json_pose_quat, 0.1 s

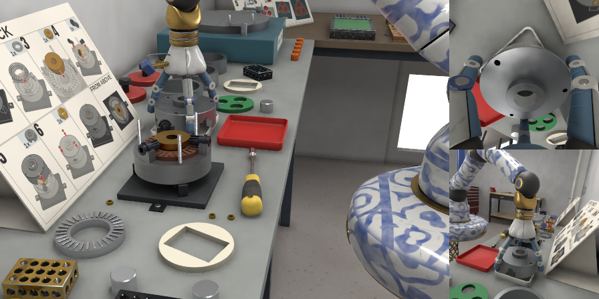R 582 -227 43, 0 0 -100, 41 -91 1, 142, tips 0 -83 146, 71 41 147, -70 41 147. Base. Camera 264 733 426, 21 -88 -42, -97 -24 0
{"arm": {"position": [0.582, -0.227, 0.043], "rotation": [0.002, 0.978, 0.208, 0.001], "gripper": 0.142, "thumb": [0.000, -0.083, 0.146], "index": [0.071, 0.041, 0.147], "middle": [-0.070, 0.041, 0.147]}, "base": [0.000, 0.000, 0.000]}

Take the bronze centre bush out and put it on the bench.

{"arm": {"position": [0.582, -0.227, 0.046], "thumb": [0.000, -0.082, 0.147]}}
